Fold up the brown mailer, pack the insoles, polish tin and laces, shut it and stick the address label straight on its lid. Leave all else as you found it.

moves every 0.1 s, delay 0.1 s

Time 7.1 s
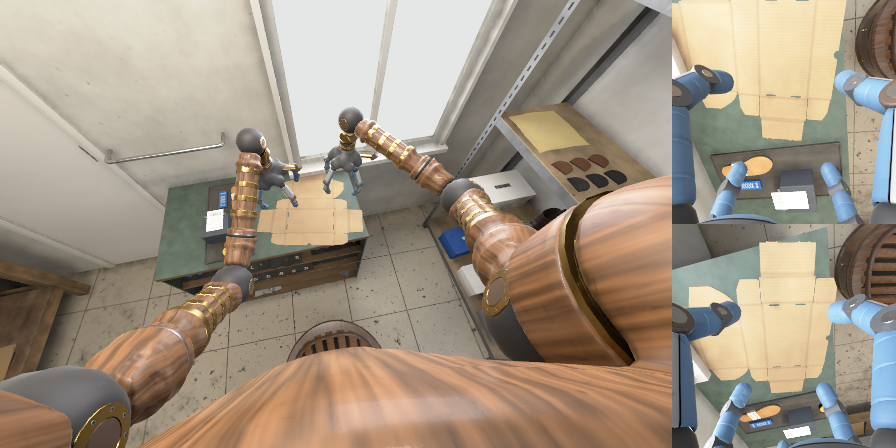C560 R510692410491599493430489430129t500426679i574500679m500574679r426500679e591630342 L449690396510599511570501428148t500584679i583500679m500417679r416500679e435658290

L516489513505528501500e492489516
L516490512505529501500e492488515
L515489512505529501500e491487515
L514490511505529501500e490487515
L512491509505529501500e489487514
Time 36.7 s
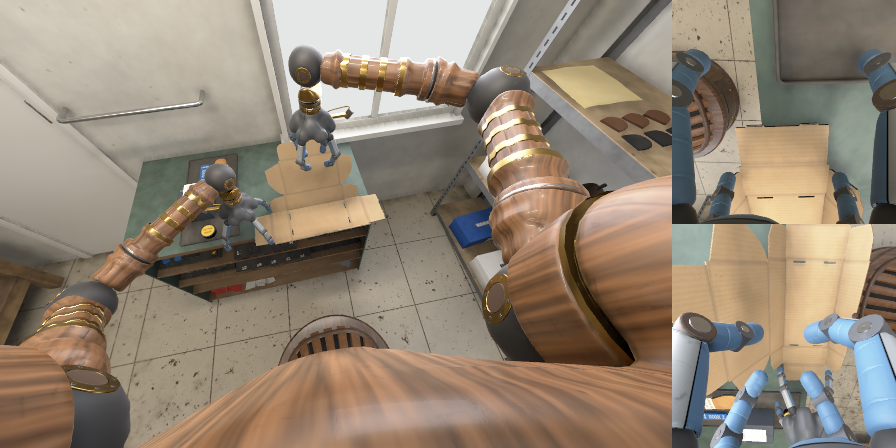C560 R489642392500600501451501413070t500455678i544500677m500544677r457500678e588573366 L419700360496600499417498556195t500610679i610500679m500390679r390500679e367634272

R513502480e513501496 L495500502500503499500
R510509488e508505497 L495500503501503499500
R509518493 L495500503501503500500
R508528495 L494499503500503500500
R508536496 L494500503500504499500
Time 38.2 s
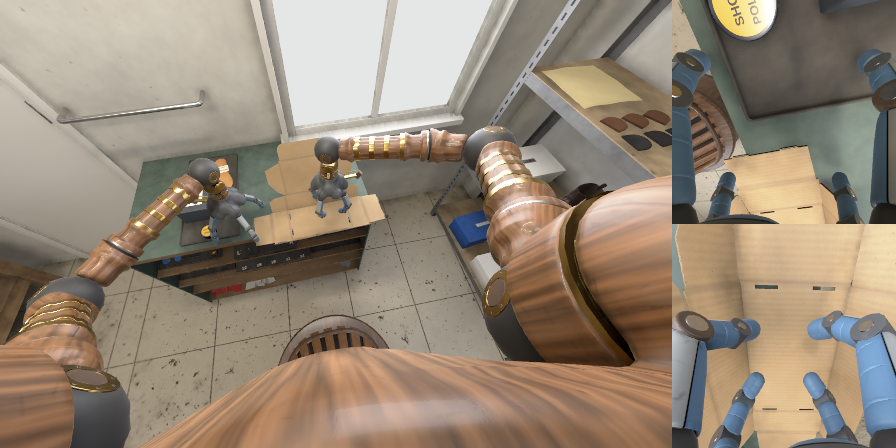C560 R499696382501600500451500413078t500451679i548500679m500549679r451500679e597600357 L407702367500600499428501569195t500610679i610500679m500390679r390500679e363629273

R501522499
R501517499
R500512499
R500509500
R501506500
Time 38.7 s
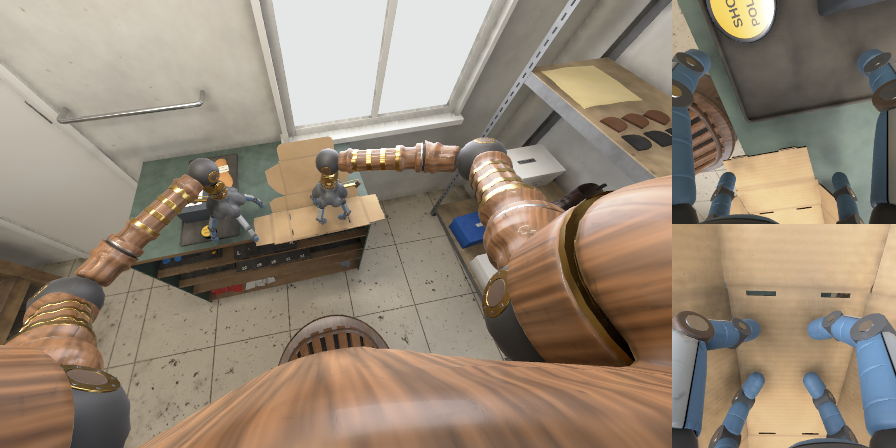C560 R498706382500600500451500413078t500451679i549500679m500549679r452500678e595607355 L407702367500600500428501569195t500610679i610500679m500390679r390500679e363629273

R501506499
hold
Rm500500501
Rr499500501
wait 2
Rm500501501
L500498499
hold
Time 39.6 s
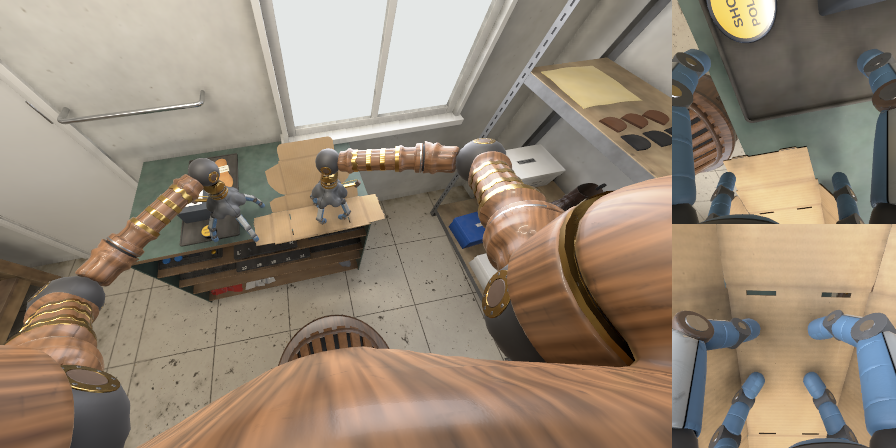C560 R498706383500600500451500413078t500451679i549500679m500548679r452500678e595607356 L407702368500600500428501569195t500610679i610500679m500390679r390500679e363629273

hold
Rr499500502
Rt500501501r498500502
hold
R502507499 L503503503500502500500
Ri499499501 L507510509500503500500
Rr497499501 L515511511500503500500
R501508499 L525505508
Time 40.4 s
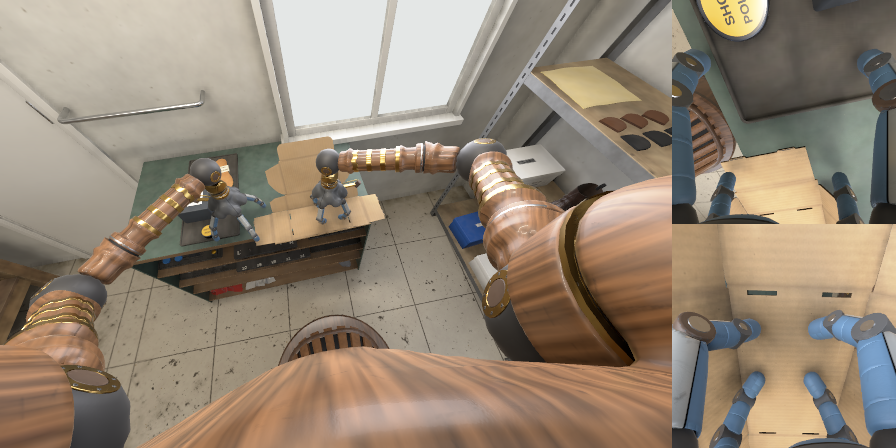C560 R498706383500600500451500413077t500452679i549500679m500549679r452500679e595607356 L408704370501600500430501571195t500610679i610500679m500390679r390500679e364629276

L527497501
Rt500500499 L521493493501500500500i496500502
Rr496499501 L518489484i498500501r494495498
R501508499 L518486478r488494495
Rm499502501 L517484477r491495496
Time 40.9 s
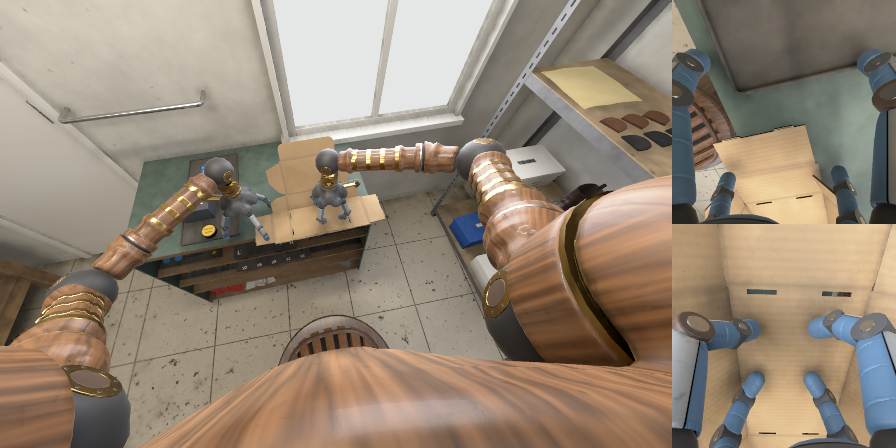C560 R499706383500600500451500413076t500452679i550500679m501548679r453499679e595607356 L419702369501600500430500571195t500610679i610500679m500390679r395503681e367631278

L520484480r494496497
Rr496500501 L524487486
L528492494
Rm500502501 L531496500r499499500
L532498504r500499500
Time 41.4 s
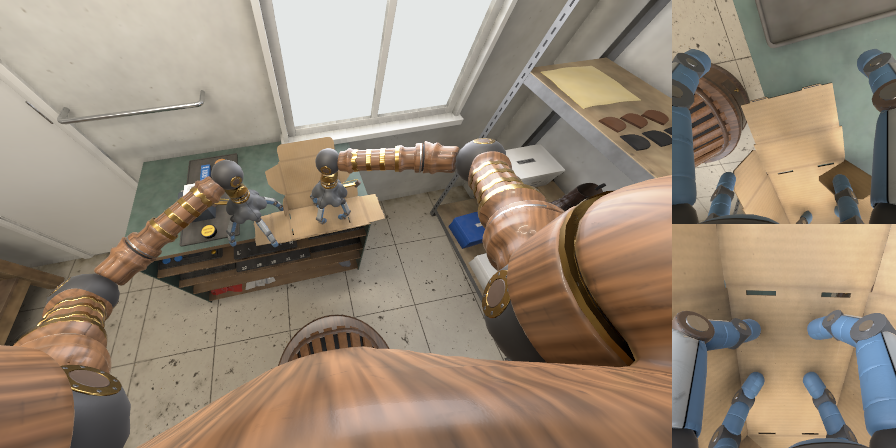C560 R498706383500600499451500413077t500452679i549500679m500548679r451500678e595607356 L430695360500600500430500572195t500610679i610500679m501390679r387499677e368632277

Rr496500502 L530502510m496500500
Rm500503501 L527508518m495501500r501500500
Rt500499501 L520509520m494504501
L511507516m493510504r500501500
L503497508m489514506
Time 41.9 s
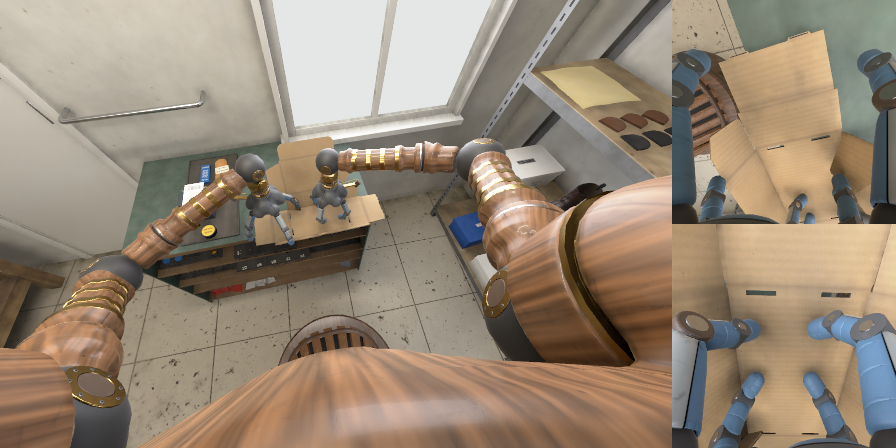C560 R498706383500600500451500413077t500452679i549500679m500548679r452500679e595607356 L445697367501600497433503574195t500610679i610500679m513379673r390498678e377633290

Rr495500502 L497483496m485517508
Rt500499500 L491470489m484516507r500501500
Rt500499500m500503501 L487459487m487511504e477478497
Ri500499500 L484464484m497499500e472469498
L483482478m503494499e471472491
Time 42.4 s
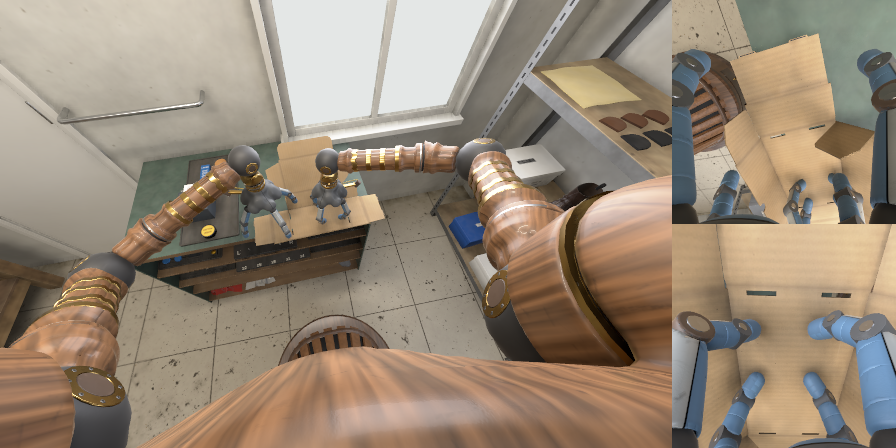C560 R498706383500600500451500413077t500452679i549500679m500549679r452500679e595607356 L442684364501600500432501573193t500610679i610500679m497397681r389499678e371628288

L483497469m505493498e473481481
Rt500499500 L483503460e476494470
L487504465
L494502483
hold
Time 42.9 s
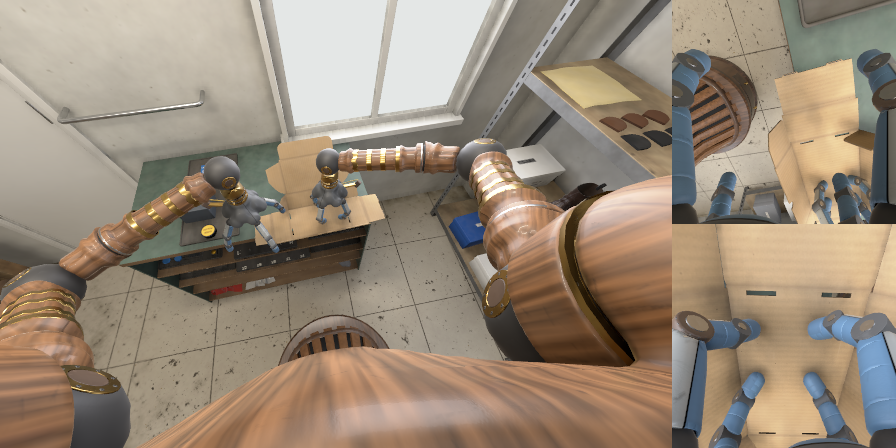C560 R498706383500600500451500413077t500451679i549500678m500548679r452500679e595607356 L434681347500600501431500572195t500610679i610500679m500391679r390500678e358620276

Ri500499501m500504501 L501500501
Rr494500502 L501500500
hold
hold
L500500499
Rt500499501
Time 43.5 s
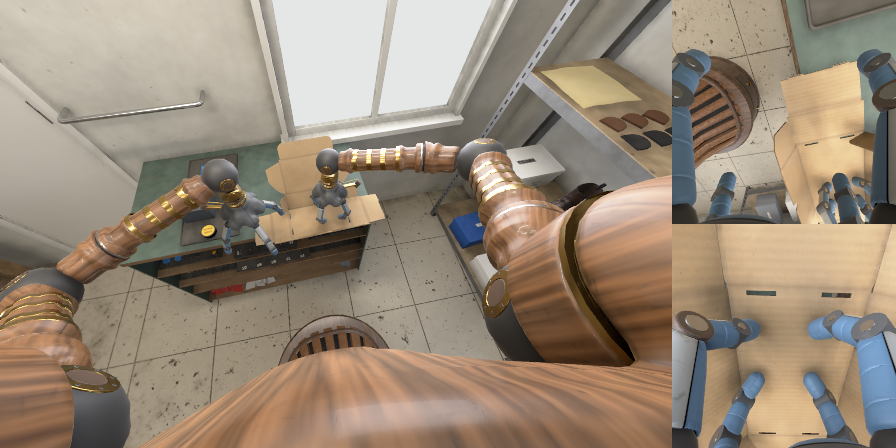C560 R498706383500600500451500413078t500451679i549500678m500549679r452500679e595607356 L433681346500600500431500572195t500610679i610500679m500390679r390500678e358620276

L500500500
Rm501504502 L500500500
hold
L500500496
Ri500499501 L496504477
Rr493499502 L491508458
L492511451
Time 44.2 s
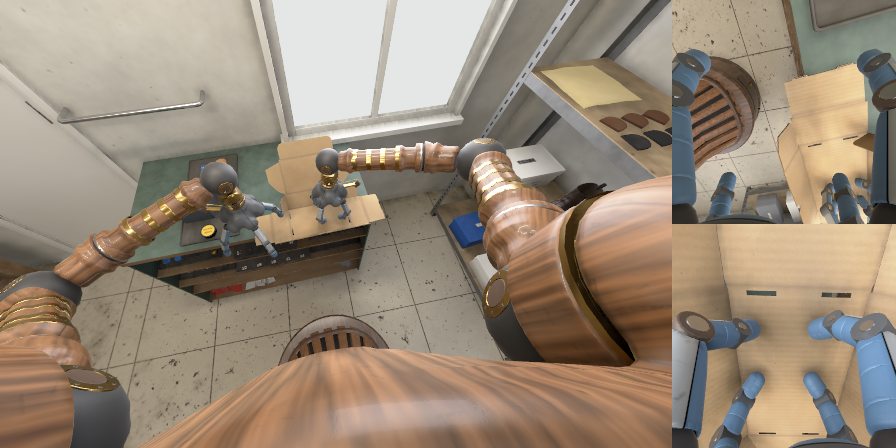C560 R498706383500600500451500413077t500452679i549500679m500549679r452500679e595607356 L432682342500600500431500572195t500610679i610500679m500390679r390500678e356621271

L495515454
Ri500499501 L499524464
Rt500499500 L502533476
L503540489
L501539501
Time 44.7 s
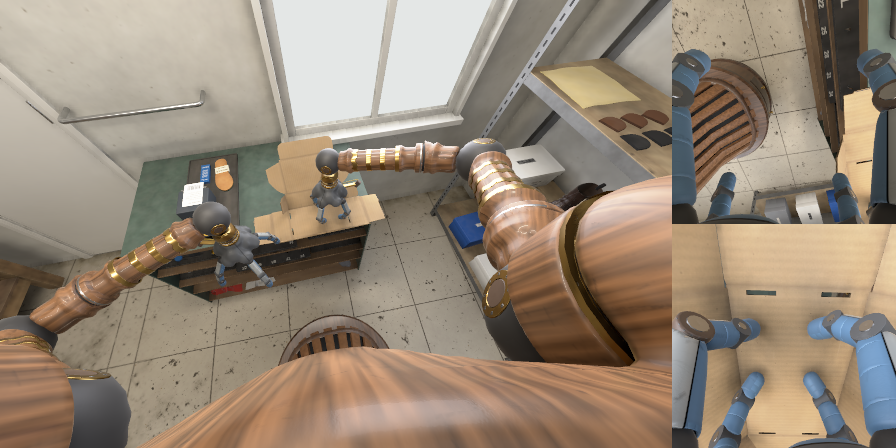C560 R498706384500600500451500413077t500451679i549500679m500548679r451500679e595607356 L430694321500600500431500572195t500610679i610500679m500390679r390500678e353626252

L497521514r496505500
L496497523r499502500
Rm501506501r494501502 L499485526
L504484526
L511485526r500499500e511501528
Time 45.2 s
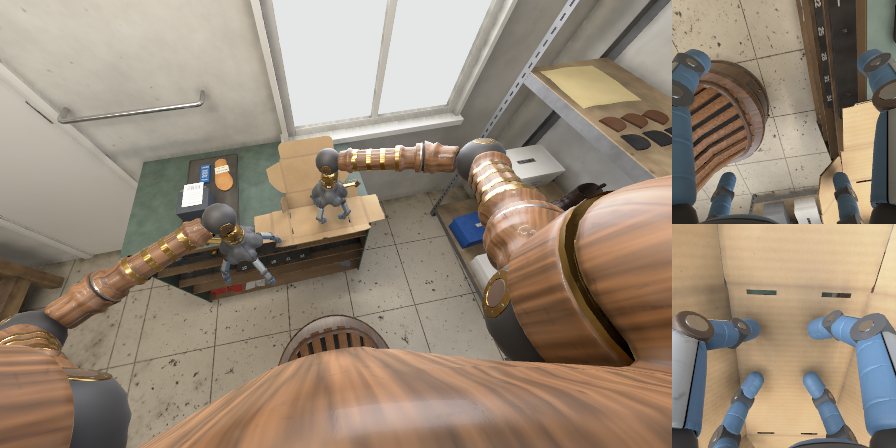C560 R498706383500600500451500413078t500451679i549500679m500548679r451499679e595607356 L429700329501600500431501572195t500610679i610500679m500390679r390501679e355627257

Rr494501503 L517488524
Rt500501500r494502503 L524492518
L528496512
L530500506
Rm501503501r493502502 L531503502
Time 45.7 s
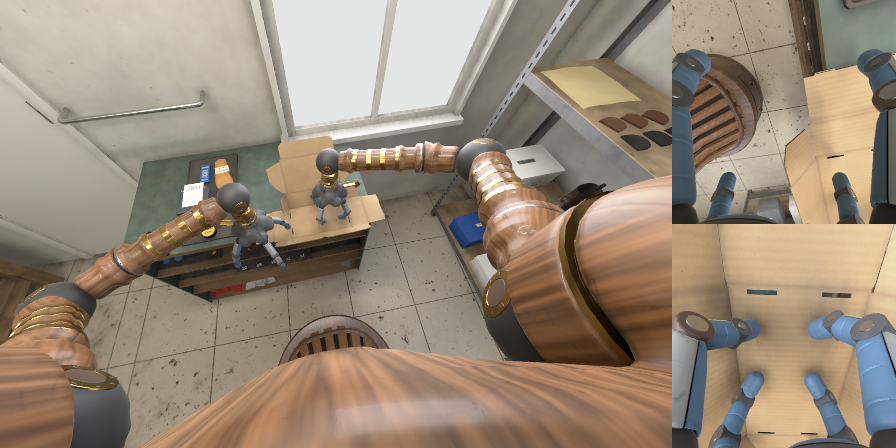C560 R498706383500600500451500413079t500451679i549500679m500550679r451499679e595607356 L439695340500600499431501572195t500610679i610500679m500390679r390500679e361628272

Rm501502501 L530507494
L526509488
L514501492
Rm501501501 L500489501
Ri501498501 L489476506
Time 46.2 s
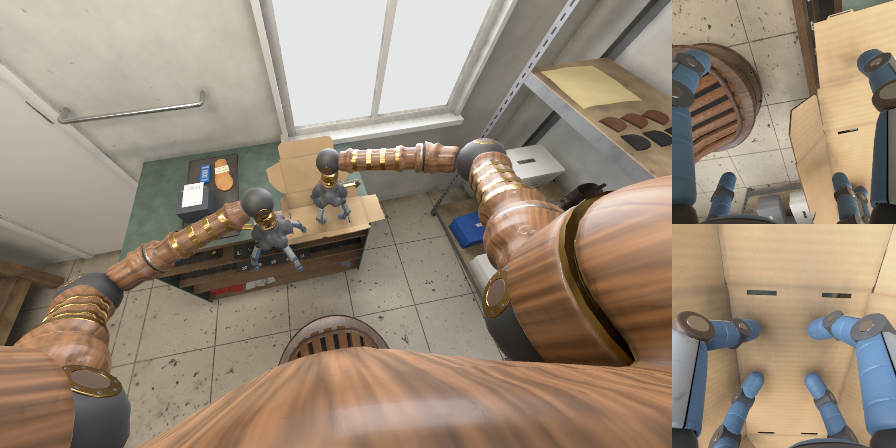C560 R498706383500600500450500413079t500452679i548500679m500550679r451499679e595607356 L453698338500600500431500572195t500610679i610500679m500390679r390500679e368633278

L484468508
Rm501500501r493503502 L483467506e487480505
L485471503e482470509
L491482501e487476509
Le496490505
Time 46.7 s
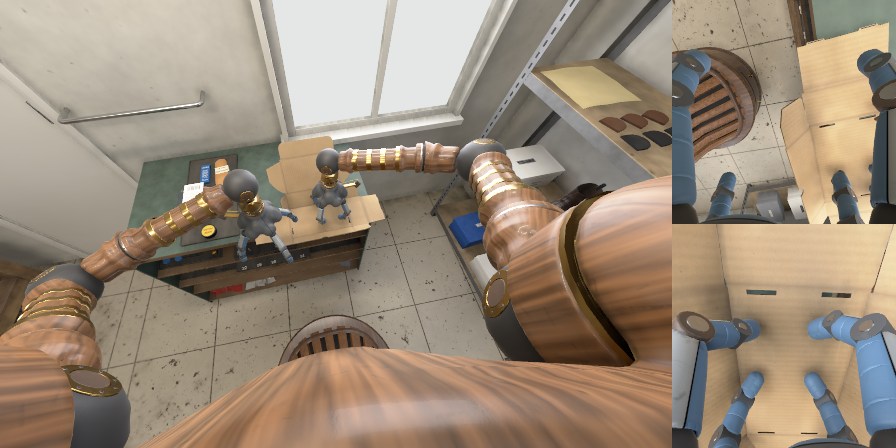C560 R498706383500600500450500413079t500452679i549500679m500550679r451499679e595607356 L446682341500600500431500572195t500610679i610500679m500390679r390500679e362623280

Rm501500501
Rt500499500m501499501
Lt500501498i500500499m500500499r501500499
Rr494504502 Lt500500499i483500505r516500505
Lt500498500i483500505m500501499r517500505
Rm500499500r494504501 Lt500495501i482500505m500503500r517500505
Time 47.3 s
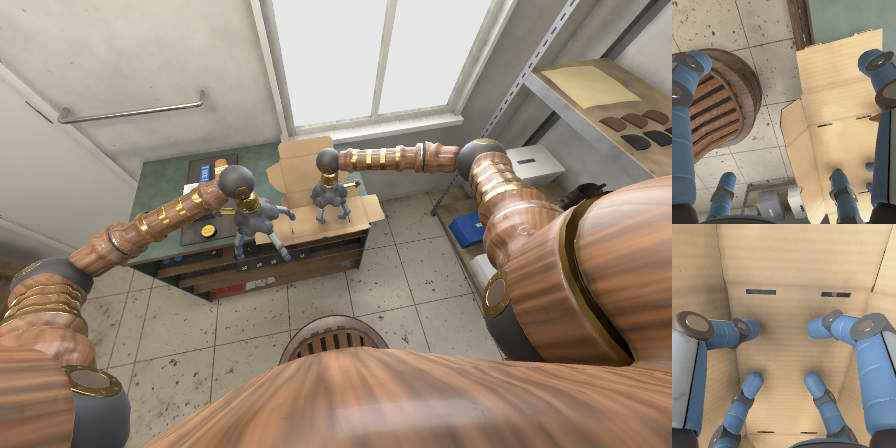C560 R498706383500600500450499413079t500451679i549499679m500549679r450499679e595607356 L445681341500600500431500572195t500610678i607500680m500391679r393500679e361620281

Rr495504501 Li482500503m500504500r518500503
Ri501500500 Lt500496501i482500503m500505501r518500503
Rr496503501 Lt500495500i482500501m500505500r516500502
Rt500501500r497503501 Lt500494501i482500501m500505500r514500502
Lt500494500i482500500m500505500r513500501
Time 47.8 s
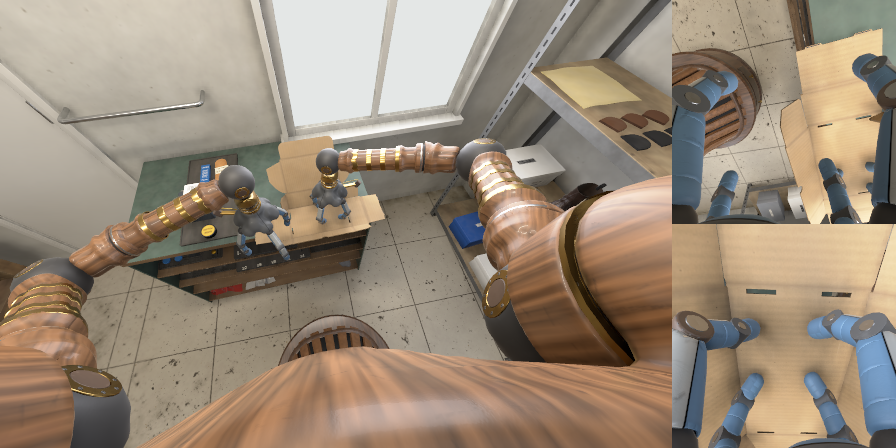C560 R498706383500600500451500413079t500451679i549499679m500549679r449501679e595607356 L445681341500600500431500572187t500604680i578500686m500396679r421500686e361620281

Rr498502501 Lt500493500i482500499m500504500r513500501
Rm500498500 Lt500492500i482500498r513500501
Rr499501501 Lt500490500i483500498r512500501
Lt500489499i483500497r512500500
Ri500500501 L500500500501500500500t500491499i483500496r513500500
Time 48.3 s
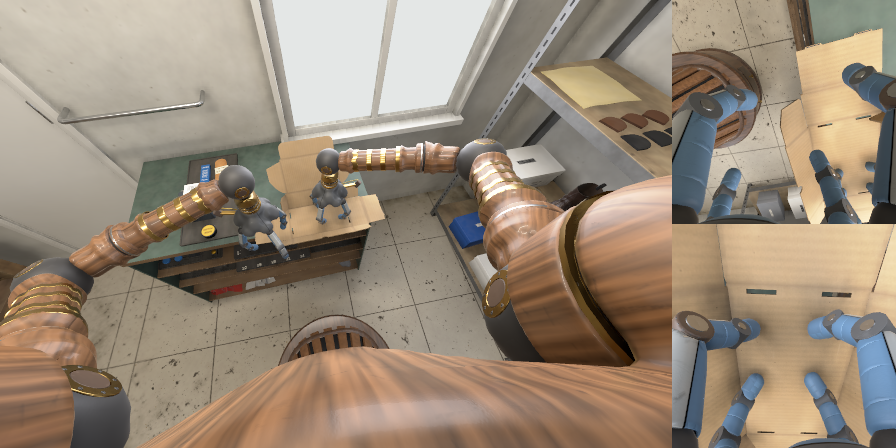C560 R498706383499600500451500413079t500451679i549500678m500550679r449501679e595607356 L445681341500600500431500572169t500592680i552500685m500402679r439500688e361620281

R501507499r500501501 L496500498505498501500i483500495r513500499
Rm499497500 L491501496510496501500i484500494r513500499
Rr501500501 L488502495514495502500i484500494r513500498
Ri500501501 L487503495516495502500i485500493r513500498
Rr501500501 L488505495517494502500i485500492r512500498
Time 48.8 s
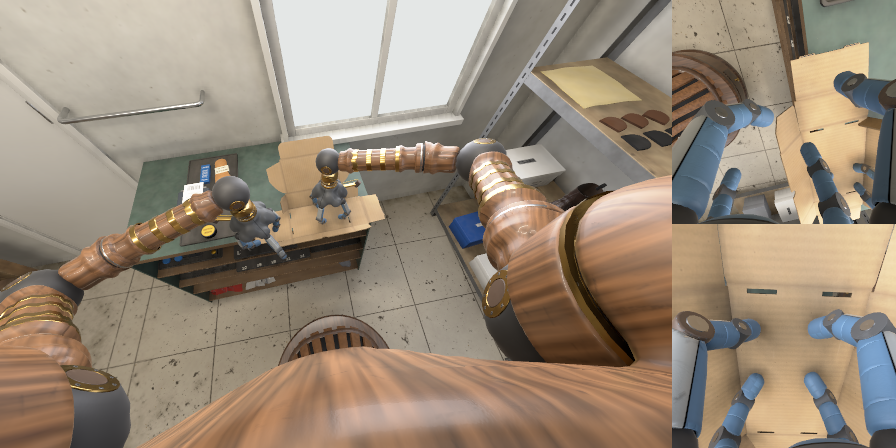C560 R498706383500600500451500413078t500452679i549500679m500549679r449501679e595607356 L441682340498599513427490568161t500583679i527500677m500402679r458500687e357621273

L489507496517494502500i485500492r512500498
Rr502500501 L491508497518494502500i486500491r512500497
Ri499501501 L492509498518494502500i487500491r512500497
Rm499500500r502499501 L494510498517494502500i487500490r512500496
L496511499516495502500i488500489r512500496e503514471
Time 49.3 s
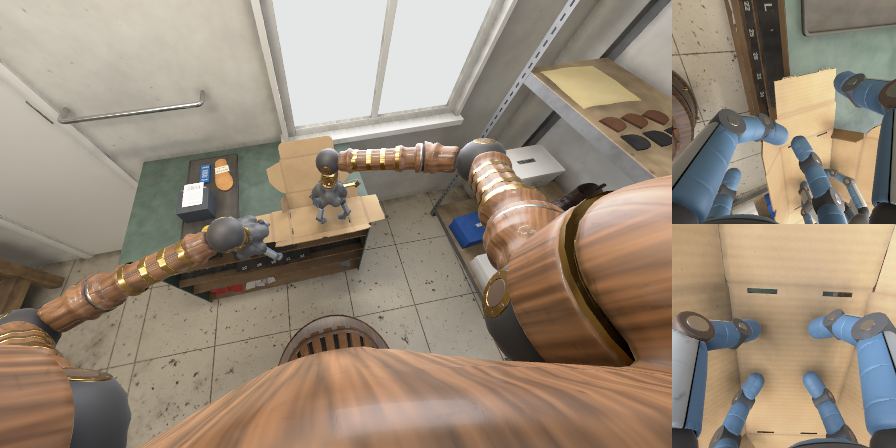C560 R498706383500600500451500413076t500452679i550500679m500547679r450501679e595607356 L435685340491589544421467552160t500583679i505500665m500402679r476500683e353625254

Rm500501500r502499500 L497513502514496501500i488500489
Ri498501501r503499500 L498515506512496501500i489500488
Rm501502500 L497518515507498501500i490500488
Rr503498500 L495519524i490500488
L494506526500500500500i491500487
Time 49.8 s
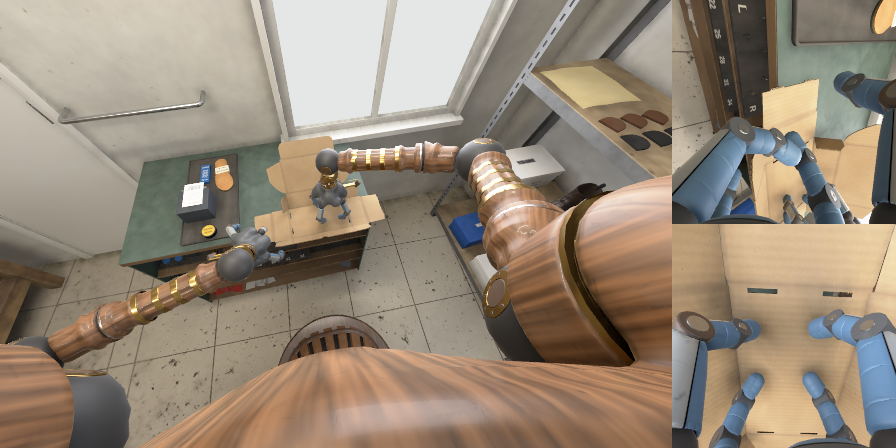C560 R498706384500600500451500413076t500452679i550500679m500548679r450501679e595607356 L433693344485577563419454537160t500583679i488500649m500402679r487500679e356632245

Ri498501501r504498500 L495491523i492500487
L499482522i492500487e502499515
L503480522i493500487m500501500
Ri497501500 L509481522i495500488m499502500
Rr504498500 L515484520i497500491m498503501
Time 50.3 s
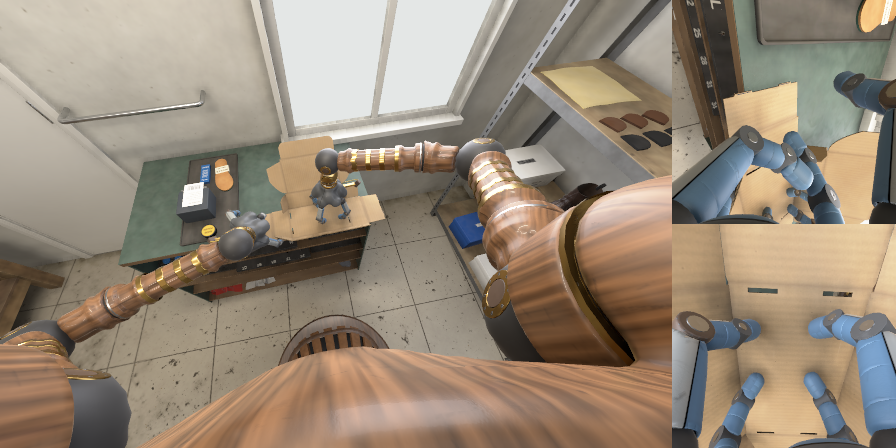C560 R498706384500600500451500413077t500452679i550500679m500549679r450501679e595607356 L431689357485577562419454537161t500583679i476500630m501402679r487500679e357631253

L521489516i499500493m497503501
Rr505497500 L525493512i500500494m496502501
Ri496501500 L529496509i500500494m495500500
L530499506i501500494m495497499
L529505500m498494498
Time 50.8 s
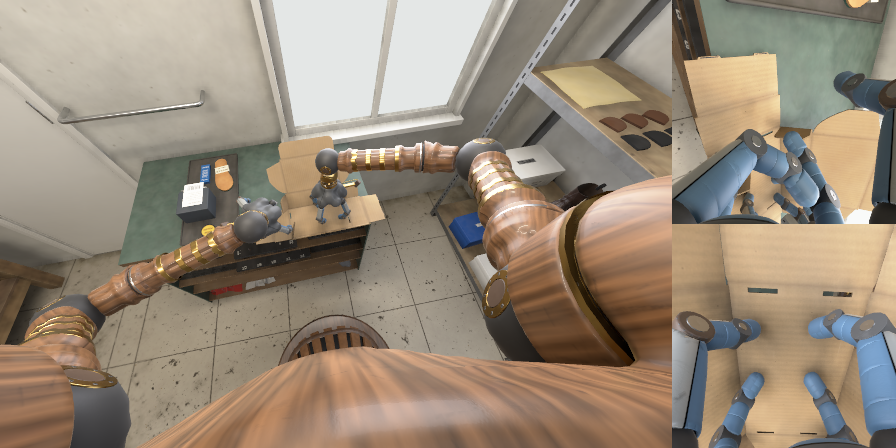C560 R498706383500600500451500413077t500452679i550500679m500549679r451500679e595607356 L442684365485577562419454537157t500583679i474500618m499406680r487500679e365635267

L526509496m501491497
L516506496m506491497
Ri496501500r502499500 L505502498m509493498
Rm500499500 Lm510498499
Rr501499500 L500500499m507504502
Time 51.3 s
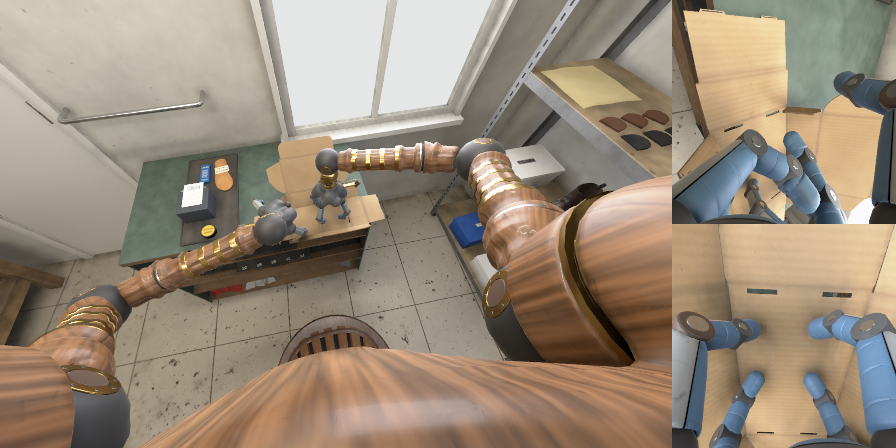C560 R498706383500600500451500413078t500452679i549500679m500549679r453499679e594607356 L452686365485577563419454537166t500583679i474500614m501397677r487500679e371639272

Rt500499500r501500500 Lm502511503
Lm494514504
Rr500500501 L501501499m488515503e503503498
L507505495m488510502
L511508492m488500500
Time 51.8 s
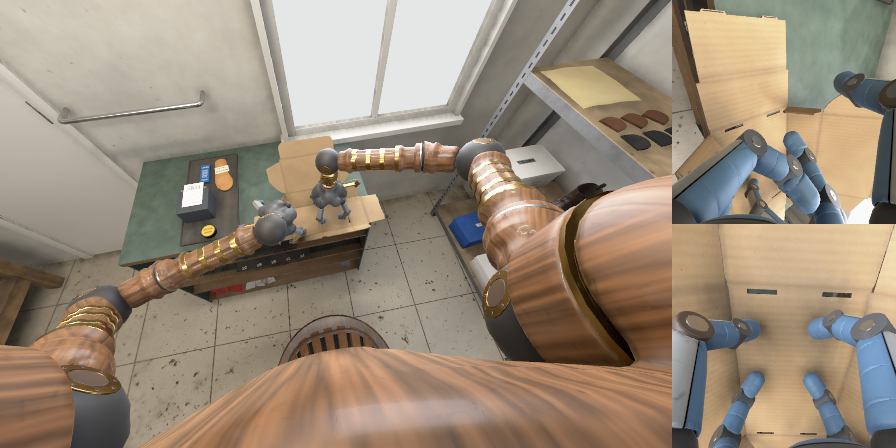C560 R498706383500600500451500413078t500451679i549500679m500549679r453499679e594607356 L452687365485577563419454537153t500583679i474500614m501410681r487500679e372640271

Rr499501500 L508506494m495488497
Rm501499500 L502500497m502484497
Rm501499501r499501501 L498490497m512484496
Rr499501501 L495480495m512485496
L493468489m511489496
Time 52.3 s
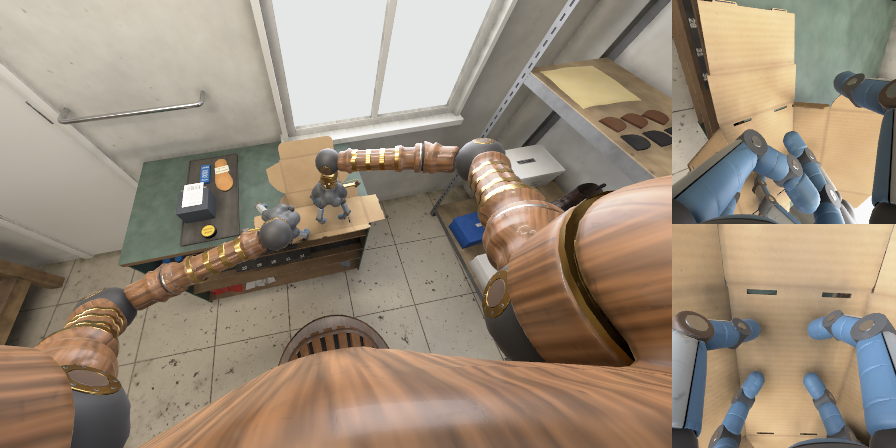C560 R498706383500600500451500413078t500451679i549500679m499549679r452499678e594607356 L455686362485576563419454536164t500583679i474500614m498399678r487500679e372641271

Rm502499501r498501501 L493464482m510495497
L495479472m505506500
Rr498502501 L497501465m497510503
Rr497502501 L500523466m492509503e494505478
L501536476e497506480
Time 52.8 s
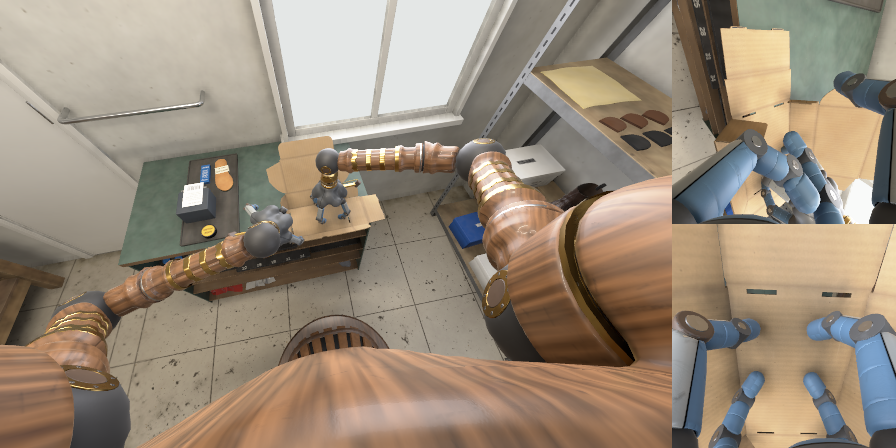C560 R498706383500600499451500413078t500451679i547500679m500549679r453499679e595607356 L452676350486576563419455537165t500583679i474500614m507397676r487500679e367638267

Ri499501500 L499536495e500504490
L496527512m498501501
Rt500500501i499501501 L495510521
Rr496502502 L495495523
Ri500501501 L495491522497501498500
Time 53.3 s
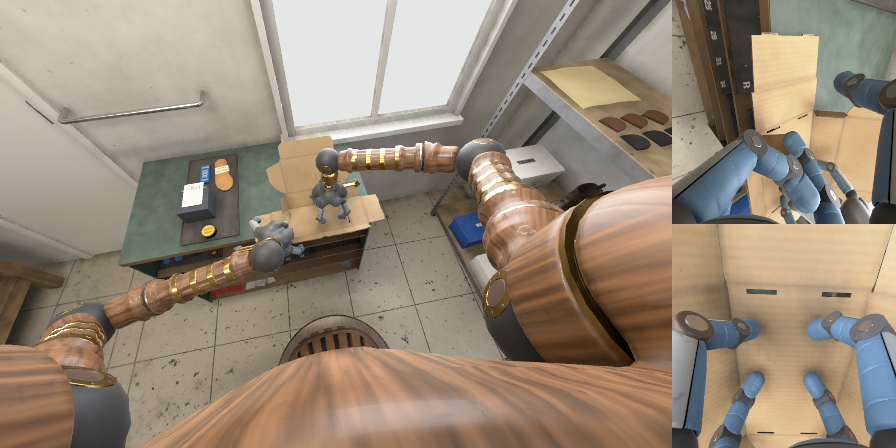C560 R498706383500600499451499413078t500451679i548500679m500549679r452500679e595607356 L451691350485576563419454536161t500583679i474500614m500402679r487500679e367639263

Rm502499500r496502501 L495494521495502496500m500501500
L495496519494502496500m499503500
L496499514495502496500m498504500
Ri501500500 L497504499497501496500m497506501e497501492
Rr496501501 L497508484499499497500m496508501
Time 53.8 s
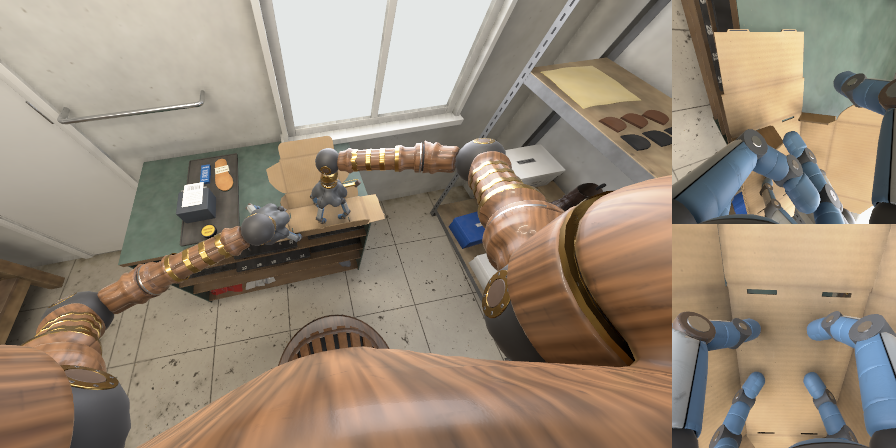C560 R498706383500600500451500413078t500452679i547500679m500549679r452500679e594607356 L448689360491582556418462543162t500583679i474500614m501401678r487500679e366636267

Rt500499500 L494506479499499497500m497508502
Ri502500500 L488502481m500503501
Rr496501501 L478500483499499498500m502497500
L473499484499499497500m502495499
Ri502500501 L482498490499500498500m502495499
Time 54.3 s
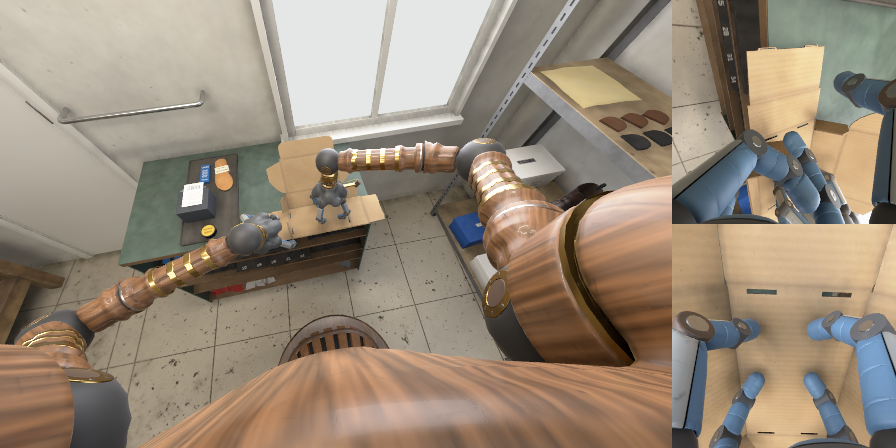C560 R498706383500600500450500413078t500451679i548500678m500549679r452500679e595607356 L442691351495584554416467543155t500583679i474500614m498408680r487500679e360634255

hold
Rm502499501r495501501
L501500501
Ri503500501 L496499499
R502508499 L479496496499500500500e489488485
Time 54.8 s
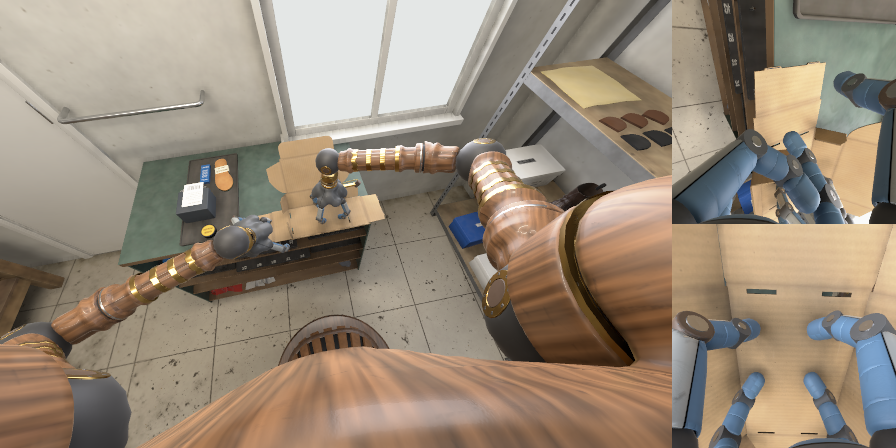C560 R498706383500600500450500413078t500451679i548500679m500549679r451501679e595607356 L438690349496584554415469543160t500583679i474500614m500403679r487500679e356631251

R502510499r496500501 L461493494499500499500e480477472
L452493493499500498500e476470467
L454496494499500498500e479472468
Rr497500502 L466501498502500498500
Rt500501500i504501502 L480508502506499498500
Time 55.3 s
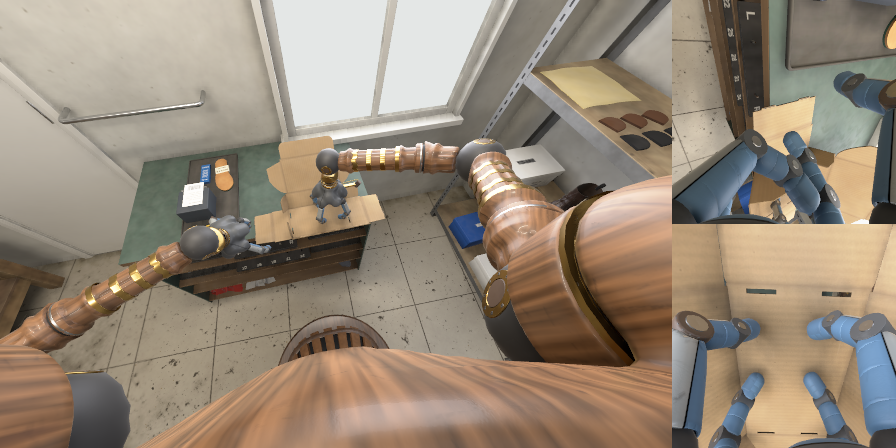C560 R498706384500600500450500413078t500451679i548500678m500549679r451500679e595607356 L419688346498585552414472543160t500583679i474500614m500403679r487500679e347619237

L489523505511499497500
L493536505514500497500
L496540505513500497500e525532463
L498534508510500498500
Rr497499502 L498520514506500499500
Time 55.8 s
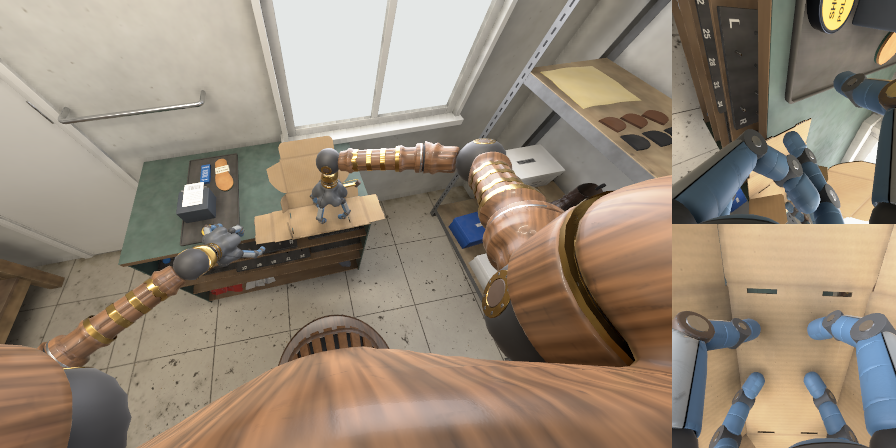C560 R498706384500600500451500413077t500451679i548500679m500549679r451500679e595608356 L411702349502574567413469537160t500583679i474500614m500403679r487500679e352627218

L498507518
L498500517
Ri504500502 L498494513500501499500
L499484507500502498500
Rm501499500r496499501 L500474503501502498500
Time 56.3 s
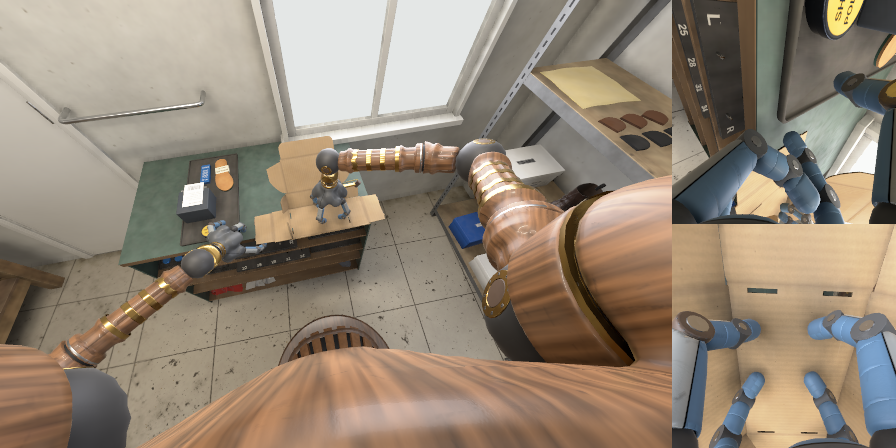C560 R498706384500600500451500413077t500452679i549500679m501549679r452500679e595608356 L410706357504571571412469536160t500583679i474500614m500403679r487500679e354631221

L503470503500503496500m499501501e485479506
L507469505499505495500m498502501
Rt500499500m500500501 L513468508499507494500m497503501
Ri504501502 L518470511498508494500m496504501
L523474513496508494500m496504500
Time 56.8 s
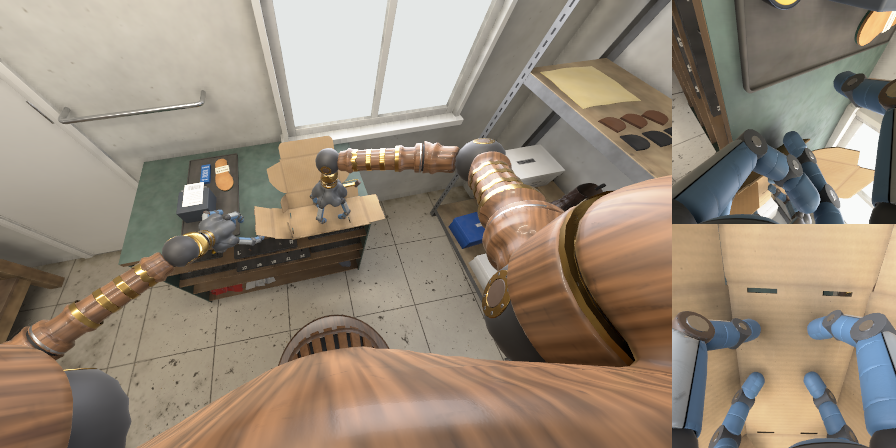C560 R498706384500600500451500413077t500452679i549500679m501548679r451500679e595607356 L413691360515570570413475543161t500583679i474500614m501402679r487500679e346617227

L527478515494508494500
L529483515492508494500m498501499
L531487513492508495500m500497499e496466551
Ri505501502m500501500 L532490510492506496500m502493498e501476545
L531493508492504497500m504490498
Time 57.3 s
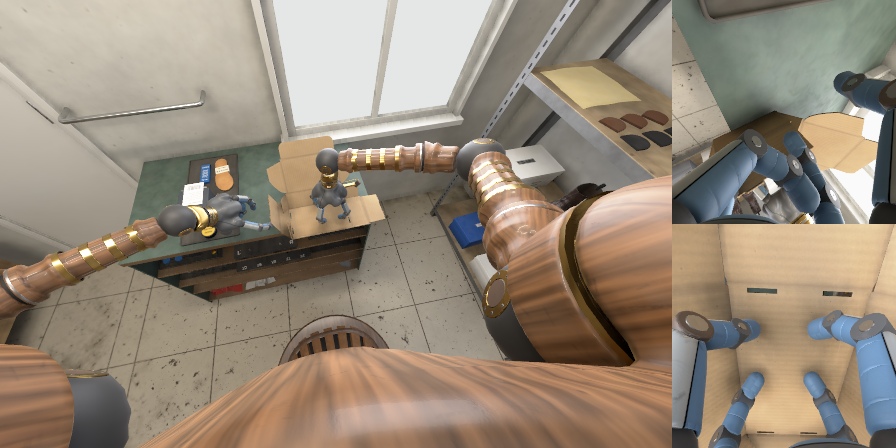C560 R498706384500600499451499413077t500452679i549500679m500548679r451500679e595607356 L427680367532575558419490558156t500583679i474500614m498407679r487500679e339598251

Rr496499502 L528497508493502498500m504489498
L522500507494501499500
L512500504m500495500
L502500500m496501501
L487501494503498501500m493507502
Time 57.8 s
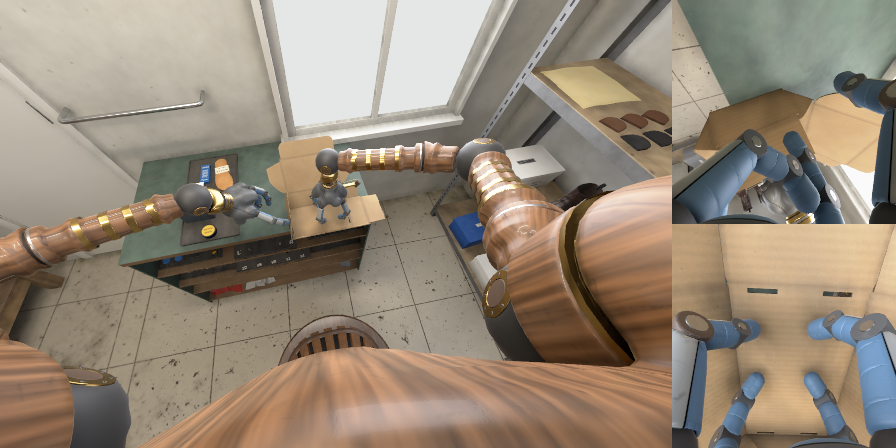C560 R498706383500600500451500413078t500451679i549500679m500549679r451500678e595607356 L440679370537580547421499562166t500583679i474500614m504397678r487500679e342592268

Ri505500502m499500501 L475501490507497502500m491512502
Rt500499501 L466503487509495504500m492513502
L462507485510494505500m496511501
L464514484511493505500m502504500
Rm499501501 L469519485510492505500m506496499
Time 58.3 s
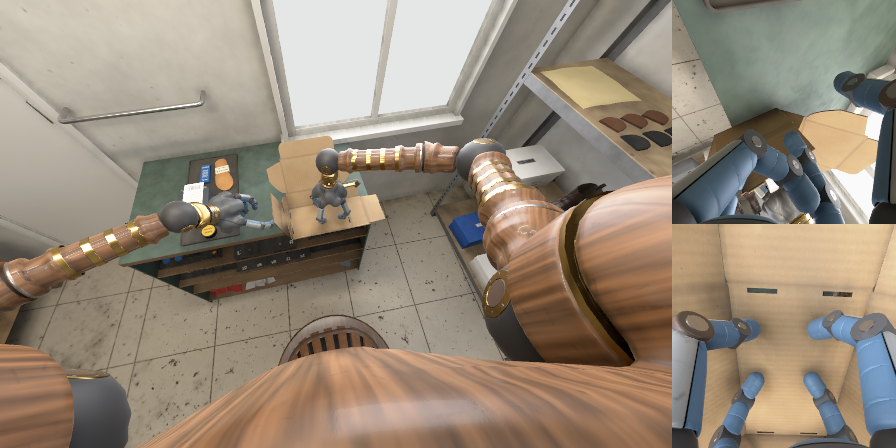C560 R498706384500600500451500413077t500451679i548500679m500548679r451500679e595607356 L423681365528574561417486555151t500583679i474500614m493412680r487500679e339603242

L476522487507492506500m506492499
L482522489504492506500m504492499
L488520492502493505500
Rt500499500i506500502 L493516495501494504500e515527484
L498509497e510517491
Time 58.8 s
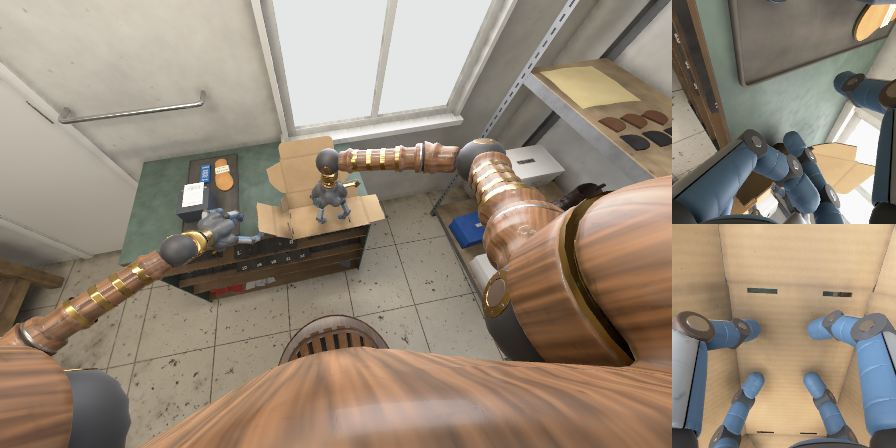C560 R498706384500600500451500413077t500451679i548500679m500549679r451500679e595607356 L411692359512570571413473541159t500583679i474500614m500404679r487500679e347620225

L500502499501499501500e504506498
Ri506500503 Le500500501
hold
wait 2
L502500500
Rm499502501
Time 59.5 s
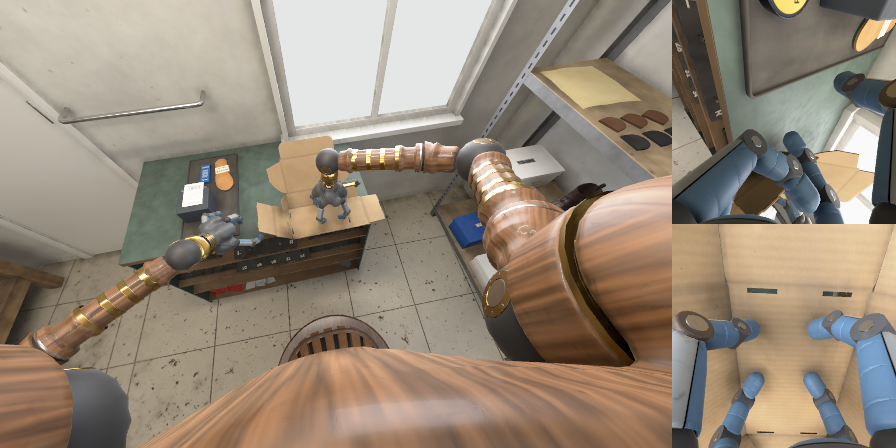C560 R498706384500600500451500413078t500451679i548500679m500548679r451500679e595607356 L411694359510569572413471539159t500583679i474500614m500404679r487500679e348621224

L502500500
Ri507500502
hold
Rt500500501i505500502m499501501r497499502
R503507497t500505500i497500501m499495500r504500501
R504502496500501500500i495500500m500495500r505500500
R504495495500502500500t500506500i495500500m500494500r506500500
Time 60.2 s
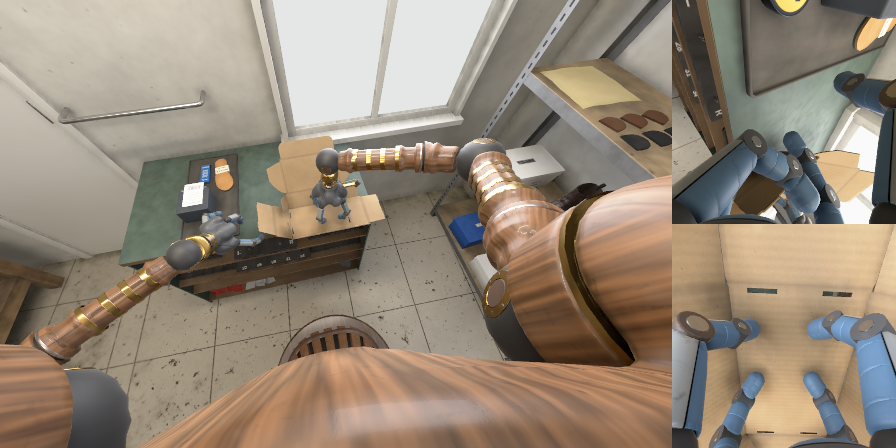C560 R498706383500600500451500413074t500453679i547499679m500547679r451499680e596607356 L411694359510569572413472539159t500583679i474500614m500404679r487500679e348622224

R504486494500502499500t500506500i494501500m500495500r507500499e503490503
R503476495500502499500t500501500i499500500m500499500r502500500
R502473497500502500500t500513495i482500493m500482493r519500493
R500472497500502500500t500501500i498500500m500498500r503500500
R500469499t500508497i489500496m500489496r511500496
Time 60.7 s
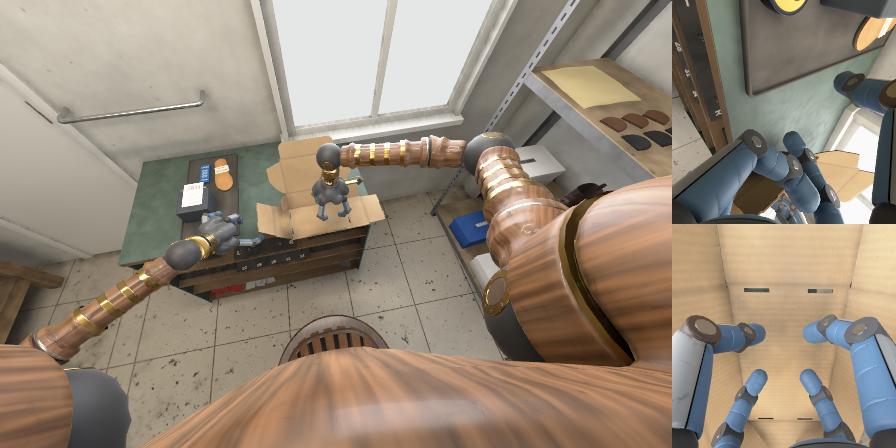C560 R500697381500600500448500415060t500460678i540500678m500540678r460500678e598603356 L411694358510569572413472539159t500583679i474500614m500404679r487500679e348622223

R497464500500501500500t500495502i506500503m500507503r494500503
R494459500r495500502
R491458501e492477510
R489460501
R489465505
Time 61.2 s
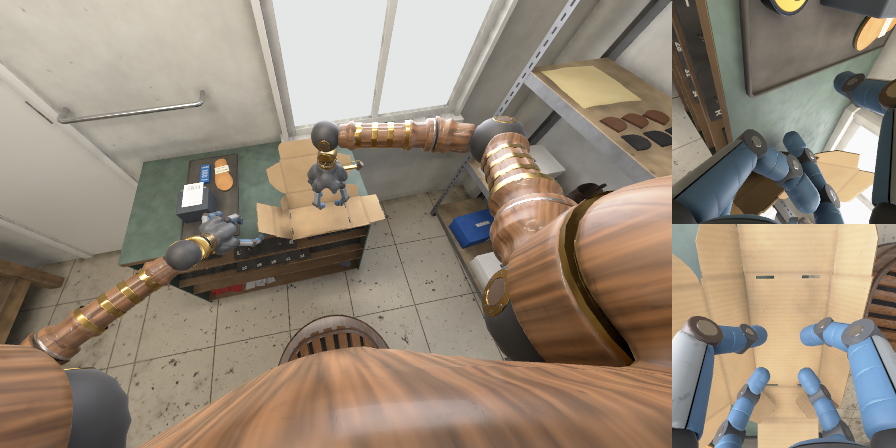C560 R497677381500600501447501415058t500461678i538500678m500539678r461500679e598593360 L411694358510569572413472539159t500583679i474500614m500404679r487500679e348622223

R490471511
R490475519
R489477527
R488479534e479484509
R486480539e475485509
